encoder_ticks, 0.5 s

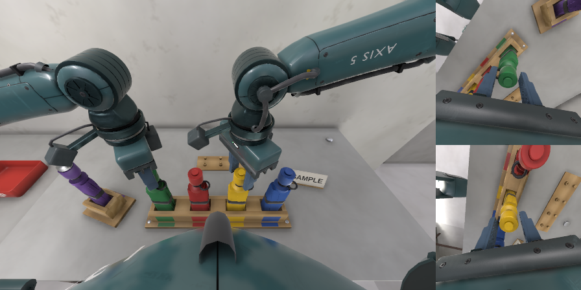R joints 125 24 -108 124 -64 72 150, 306 -50 209, -1 0 -100, 86 50 -1, 42. L joints 93 47 -76 133 103 -100 -152, 307 150 208, 0 0 -100, 86 51 0, 41. Torso joints 348. Base. Head 0 45. Camera 111 0 499, 71 0 -71, 0 -100 0
3465,2322,823,3459,1322,2864,3759,42,3102,2584,1182,3563,3214,906,319,41,348,0,0,2048,2047,2560

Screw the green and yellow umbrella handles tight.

3376,2342,907,3461,1266,2944,3055,42,3149,2586,1134,3564,3225,937,1060,41,348,0,0,2048,2047,2560
